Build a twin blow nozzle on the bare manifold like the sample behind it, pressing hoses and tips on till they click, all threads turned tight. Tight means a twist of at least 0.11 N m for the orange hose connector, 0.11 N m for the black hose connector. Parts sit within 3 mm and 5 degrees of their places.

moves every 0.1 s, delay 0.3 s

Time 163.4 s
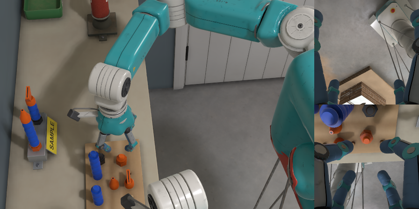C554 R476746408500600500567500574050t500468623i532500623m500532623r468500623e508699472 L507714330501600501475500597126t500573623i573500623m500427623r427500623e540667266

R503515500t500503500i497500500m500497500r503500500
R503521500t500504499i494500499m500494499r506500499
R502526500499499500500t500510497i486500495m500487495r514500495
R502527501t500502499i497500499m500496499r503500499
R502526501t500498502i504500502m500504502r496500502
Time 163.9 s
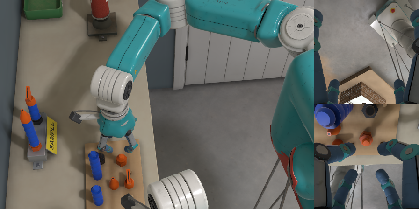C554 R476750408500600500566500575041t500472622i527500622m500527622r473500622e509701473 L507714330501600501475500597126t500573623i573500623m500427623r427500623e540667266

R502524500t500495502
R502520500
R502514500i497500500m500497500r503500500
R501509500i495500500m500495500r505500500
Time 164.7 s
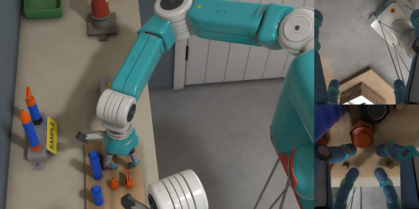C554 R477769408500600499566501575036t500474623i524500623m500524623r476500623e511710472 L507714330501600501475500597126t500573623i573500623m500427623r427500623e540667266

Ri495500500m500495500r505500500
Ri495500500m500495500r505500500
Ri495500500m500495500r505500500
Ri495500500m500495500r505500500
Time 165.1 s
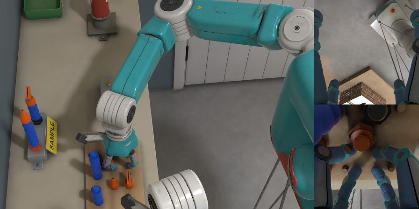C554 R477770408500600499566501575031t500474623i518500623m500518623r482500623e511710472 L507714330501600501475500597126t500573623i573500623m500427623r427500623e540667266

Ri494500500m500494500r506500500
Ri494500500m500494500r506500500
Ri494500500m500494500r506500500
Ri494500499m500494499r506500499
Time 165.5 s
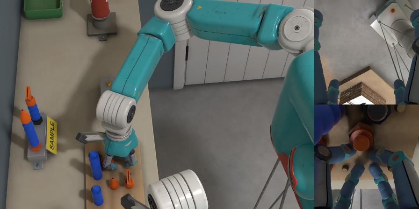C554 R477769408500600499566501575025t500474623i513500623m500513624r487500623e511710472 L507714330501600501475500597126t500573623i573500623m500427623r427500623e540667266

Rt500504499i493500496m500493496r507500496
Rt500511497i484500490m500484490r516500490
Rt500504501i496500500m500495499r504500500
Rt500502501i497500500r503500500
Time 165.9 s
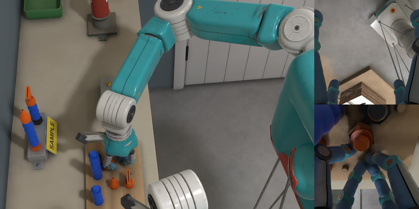C554 R477769408500600499566501575021t500474623i508500624m500508625r492500624e511710472 L507714330501600501475500597126t500573623i573500623m500427623r427500623e540667266

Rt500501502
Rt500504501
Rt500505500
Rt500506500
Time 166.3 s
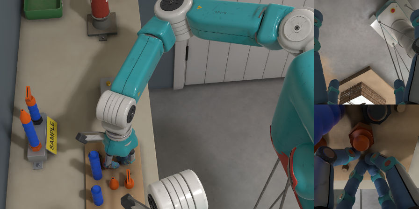C554 R477769408500600499566501575015t500480623i506500625m500508625r494500625e511710472 L507714330501600501475500597126t500573623i573500623m500427623r427500623e540667266

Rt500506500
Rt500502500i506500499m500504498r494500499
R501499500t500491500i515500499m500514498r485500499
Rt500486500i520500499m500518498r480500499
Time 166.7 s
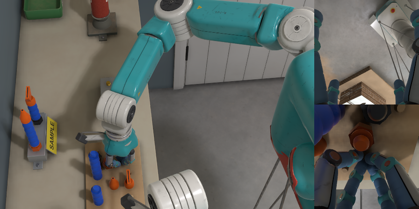C554 R477769408500600499566501575010t500485623i506500625m500508626r494500625e511710472 L507714330501600501475500597126t500573623i573500623m500427623r427500623e540667266

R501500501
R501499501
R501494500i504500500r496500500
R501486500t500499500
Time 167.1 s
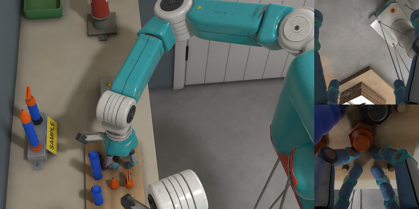C554 R477770408500600499566501575029t500477623i520500623m500520623r480500623e511710472 L507714330501600501475500597126t500573623i573500623m500427623r427500623e540667266

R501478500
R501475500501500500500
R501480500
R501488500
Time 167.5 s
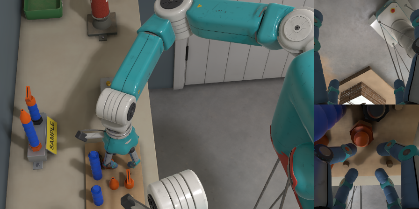C554 R477766408500600499566501575039t500474623i527500623m500526623r473500623e511709473 L507714330501600501475500597126t500573623i573500623m500427623r427500623e540667266

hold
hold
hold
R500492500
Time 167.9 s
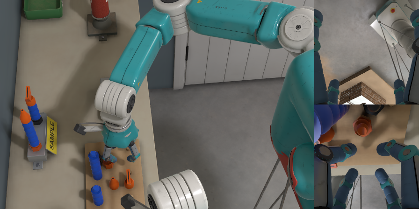C554 R477759408500600500566500575039t500474623i527500623m500526623r473500623e510705473 L507714330501600501475500597126t500573623i573500623m500427623r427500623e540667266

R500484500
R497472500499503501500
R495465499498507501500
R490466499495517503500
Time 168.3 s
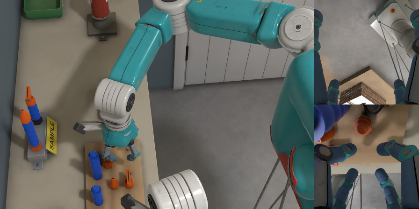C554 R477757408500600500566500575039t500474623i527500623m500526623r473500623e510705473 L507714330501600501475500597126t500573623i573500623m500427623r427500623e540667266

R487476499491526504500
R487496498489529503500
R489514499490527502500
R493526500493518502500
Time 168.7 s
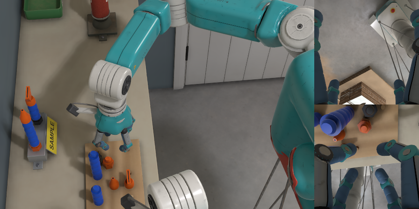C554 R473745408496600495578506562039t500474623i527500623m500526623r473500623e509699474 L507714330501600501475500597126t500573623i573500623m500427623r427500623e540667266

R498531500496509501500
R500525500
R501515500
R501506500
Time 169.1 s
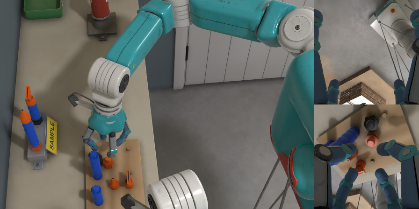C554 R469750407490598485593515533039t500473623i527500623m500526623r473500623e512703477 L507714330501600501475500597126t500573623i573500623m500427623r427500623e540667266

hold
hold
hold
R501505499
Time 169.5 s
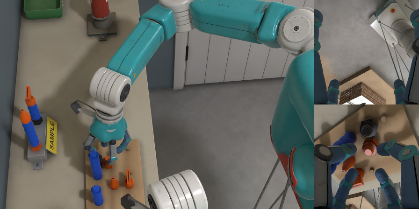C554 R469758407490598484594515531039t500474623i527500623m500526623r473500623e513707477 L507714330501600501475500597126t500573623i573500623m500427623r427500623e540667266

R501513499499500500500
R501519499
R500521500499501501500t500505500i495500500m500496500r505500500
R500517500t500506500i494500500m500495500r506500500
R501510500499500500500t500506500m500495500
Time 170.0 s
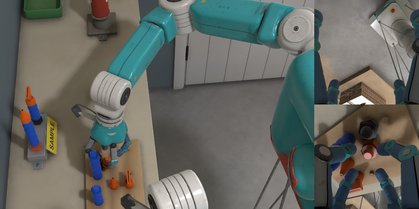C554 R469762407490598483594515531039t500474623i527500623m500526623r473500623e514709477 L507714330501600501475500597126t500573623i573500623m500427623r427500623e540667266

R501504500t500506500i494500500m500495500r506500500
Rt500506500i494500500m500495500r506500500
Rt500504500i494500500m500494500r506500500
Rt500500499i499500499m500500499r506500499
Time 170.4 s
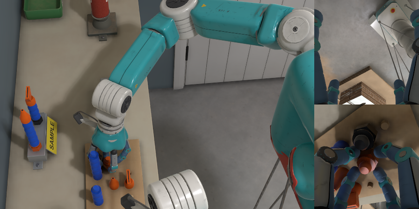C554 R468769406489598482594516530029t500480623i521500623m500522623r479500623e515713476 L507714330501600501475500597126t500573623i573500623m500427623r427500623e540667266

Rt500504498i496500498m500496498r503500498
Rt500511495i486500493m500487494r511500494
R501498500t500516492i477500488m500478489r519500489
R502494501500498501500t500519490i473500484m500473485r524500486
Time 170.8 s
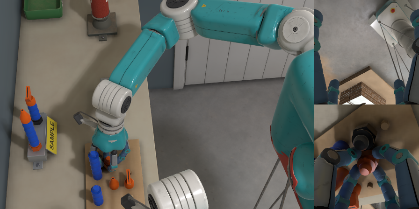C554 R469769406489598482594516530026t500481624i520500624m500521624r483500624e515713476 L507714330501600501475500597126t500573623i573500623m500427623r427500623e540667266

R502490503501493501500
R503483510504479501500r522500487
R503478516507463501500r521500488
R501473525507454501500t500515492i477500487m501478488r518500490
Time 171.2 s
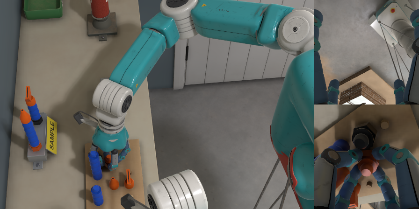C554 R469768406489598482594516531022t500484623i519500623m500519623r485500622e515713476 L507714330501600501475500597126t500573623i573500623m500427623r427500623e540667266

R499472534507450500500t500512494i480500490m501481491r514500493
R497473539505449500500t500513493i479500489m501480490r515500492
R496476541504449499500t500515492i476500487m501478488r518500490
R496479542503449498500t500517491i474500485m501475486r520500488
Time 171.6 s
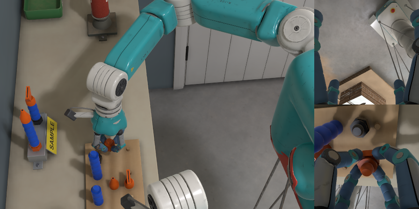C554 R469759415496599487562512577022t500484623i519500623m500519623r486500622e515705480 L507714330501600501475500597126t500573623i573500623m500427623r427500623e540667266

R497482543502448497500i473500484m501474486r521500488
R498490539501448496500m501474486
R499498534500449495500m502475486
R499506524499454495500m502475486
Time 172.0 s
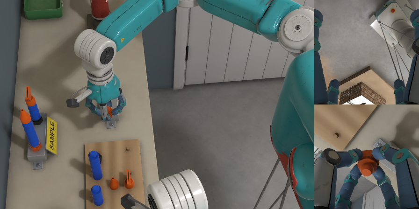C554 R468750431504600493501507600022t500484623i519500623m500519623r486500622e517695486 L507714330501600501475500597126t500573623i573500623m500427623r427500623e540667266

R500512515499461495500m502475486
R501512508499472496500m502475486
R501508503499483498500m502475486
R501504500499492499500m502475486
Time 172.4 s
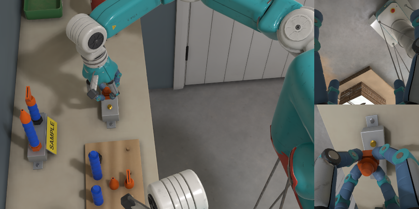C554 R468749445514599500435509575021t500484623i519500623m500519623r486500622e519693488 L507714330501600501475500597126t500573623i573500623m500427623r427500623e540667266

Rm502475485
Rm502475485
Rm503475485
Rt501517491m503475485
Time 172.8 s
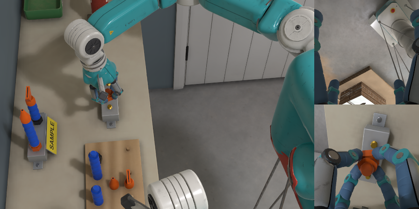C554 R468753447517598503416513553021t500484623i519500623m500519623r486500622e518695487 L507714330501600501475500597126t500573623i573500623m500427623r427500623e540667266

R500503500t501517491m503475485
R500508500499500501500t501512494i480501490m503481491r514501493
R500513500498500501500t501512494m503481491
R500514500t501513494i478501488m503481490
R501512500499500501500t501513494m503481490
R501509500t501513494m503481490
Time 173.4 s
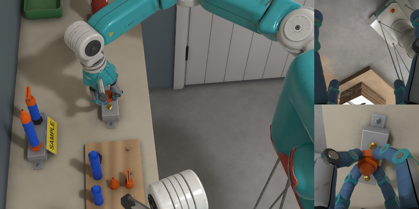C554 R467755447517599502416513553022t500484623i519500623m500519623r486500622e518696487 L507714330501600501475500597126t500573623i573500623m500427623r427500623e540667266

R501507500t501513494m503481490
R501507500t501513494m504481490r514501493
R501505500t501513494m504481490
R501504500m504481490
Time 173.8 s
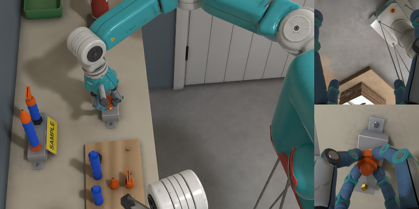C554 R467761447516599501416513553022t500483623i519500623m500519623r485500623e519698487 L507714330501600501475500597126t500573623i573500623m500427623r427500623e540667266

Rt501513494m504480490
Rt501515492i477501487m504478488r517501491
Rt501516491i475501485m504476486r519501489
Rt501518490i473501484m504474485r521501487
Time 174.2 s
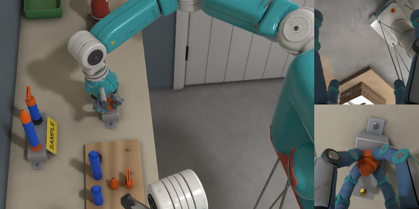C554 R467764447516599501416513553022t500483624i518500623m500519623r485500623e519700486 L507714330501600501475500597126t500573623i573500623m500427623r427500623e540667266

R501500499501503500500t501518490m504474485
R501500499503523503500t501518491m504475486r521501488
R502500499505545506500t501517490m504475485r521501488
R502500499506555507500t501517490i474501485m504475485r521501488
R501500498505557507500t501517490m504475485
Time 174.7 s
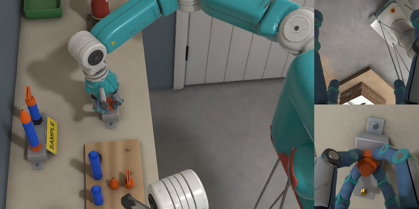C554 R467764447515599501419512558022t500484623i518500623m500519623r485500623e519700486 L507714330501600501475500597126t500573623i573500623m500427623r427500623e540667266

R501500499503558508500t501517491i474501485m504474485r520501488
R501500499502558507500t501516491m504474485r520501488
R500500499502559504500t501516492i473501485m504474485r520501489
R500500499501559502500t501516492i473501484m504473484r519501490
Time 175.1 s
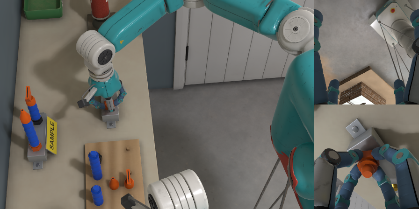C554 R467764447505600500485501599021t500485623i518500623m500519623r485500622e521699489 L507714330501600501475500597126t500573623i573500623m500427623r427500623e540667266

R499500500501558501500t501516492i473501484m505473484r519501490
R499500501501558500500t501515492i472501483m505473484r518501490
R499500501501559500500t501516492i472501483m505473484r518501490
R500500501501559500500t501516492i472501483m505474484r518501490
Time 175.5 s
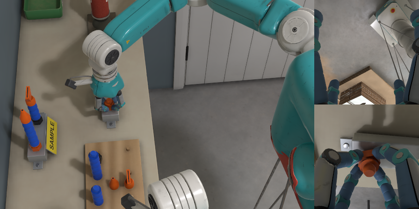C554 R467764446500600499565501576021t500485623i519500624m500519623r487500622e524700491 L507714330501600501475500597126t500573623i573500623m500427623r427500623e540667266

R500500501501559500500t501516492i472501483m505473484r517501491
R500500501500558500500t501516492i472501483m505474484r517501491
R501500502500558499500t501516492i472501483m505474484r517501491
R501500501500558499500t501516492i472501483m505474484r517501491
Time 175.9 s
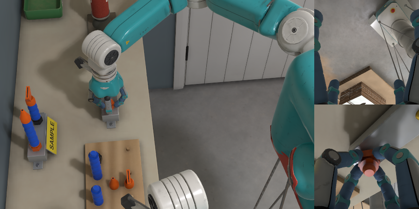C554 R467764446499600500599501512021t500485623i519500624m500519623r487500622e524701491 L507714330501600501475500597126t500573623i573500623m500427623r427500623e540667266

R502500501500558499500t501516491i472501483m505474484r517501491
R502500501500557500500t501516492i472501483m506474484r516501492
R502500501500557499500t501516492i472501483m506474484r516501492
R503500500500558499500t501516492i472501483m506474484r516501492
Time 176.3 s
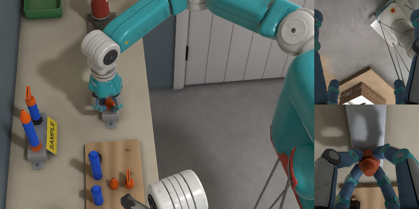C554 R466764447499600500566500425021t500484623i519500624m500519623r486500622e524703491 L507714330501600501475500597126t500573623i573500623m500427623r427500623e540667266

R503500500500559499500t501516492i472501483m506473484r516501492
R503500500500554500500t501512494i478501488m504479489r512501494
R503500499500533500500t500504498i492500497m502493497r505500498
Rt500499500i501500500m500501500r499500500
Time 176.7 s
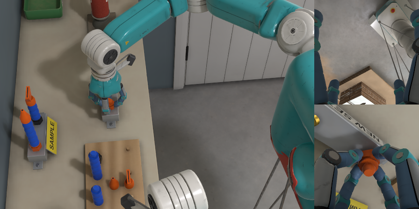C554 R466764448499600500487500401021t500484623i519500624m500519623r486500622e525705491 L507714330501600501475500597126t500573623i573500623m500427623r427500623e540667266

R502500498499500499500t500498500i502500500m500502500r498500500
R502500498499494499500t500497500i503500500m500503500r498500500
R502499498499474500500t500497500i504500500m500503500r497500500
R501498499499453500500t500494500i504500500m500504500r493500500
